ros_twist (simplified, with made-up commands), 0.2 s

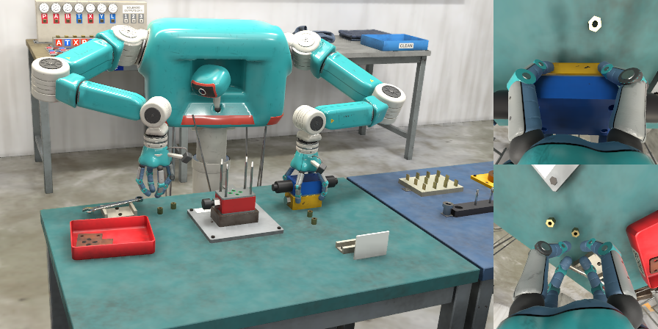R 403 -207 62, -1 -1 -100, 28 -96 1, 22, tips 0 -18 123, 18 0 123, 0 17 123, -17 0 123. L 378 207 34, -2 2 -100, 83 -56 -3, 76, tips 0 49 123, 49 0 123, 0 -41 123, -40 0 123. Base. Camera 1977 -307 707, -92 20 -34, 19 98 5

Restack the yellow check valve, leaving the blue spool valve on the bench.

right_twist: {linear: {x: 0.002, y: 0.000, z: -0.001}, angular: {x: 0.00, y: 0.00, z: 0.00}}
right_gripper: {position: 0.022}
right_thumb: {thumb_x: 0.000, thumb_y: 0.000, thumb_z: 0.000}
right_index: {index_x: 0.000, index_y: 0.000, index_z: 0.000}
right_middle: {middle_x: 0.000, middle_y: 0.000, middle_z: 0.000}
right_ring: {ring_x: 0.000, ring_y: 0.000, ring_z: 0.000}
left_twist: {linear: {x: 0.002, y: 0.002, z: 0.057}, angular: {x: 0.00, y: 0.00, z: 0.00}}
left_gripper: {position: 0.061}
left_thumb: {thumb_x: 0.000, thumb_y: 0.000, thumb_z: 0.000}
left_index: {index_x: 0.000, index_y: 0.000, index_z: 0.000}
left_middle: {middle_x: 0.000, middle_y: 0.000, middle_z: 0.000}
left_ring: {ring_x: 0.000, ring_y: 0.000, ring_z: 0.000}
cmd_vel: {linear: {x: 0.000, y: 0.000}, angular: {z: 0.00}}
